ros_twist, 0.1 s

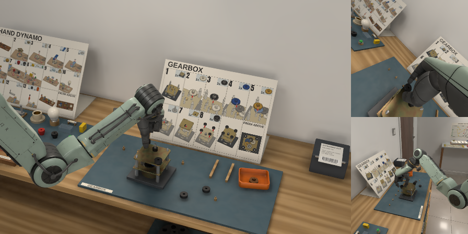R 564 -311 983, 2 0 -100, 98 20 2, 15, tips 19 32 148, 20 81 150, 8 52 85, -13 48 76. Camera -777 -712 1944, 83 19 -53, 25 -97 4

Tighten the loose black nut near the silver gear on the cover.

twist: {linear: {x: -0.003, y: -0.003, z: -0.007}, angular: {x: 0.02, y: 0.01, z: 1.40}}
gripper: {position: 0.010}
thumb: {thumb_x: 0.000, thumb_y: 0.000, thumb_z: 0.000}
index: {index_x: 0.000, index_y: 0.000, index_z: 0.000}
middle: {middle_x: 0.000, middle_y: 0.000, middle_z: 0.000}
ring: {ring_x: 0.000, ring_y: 0.000, ring_z: 0.000}
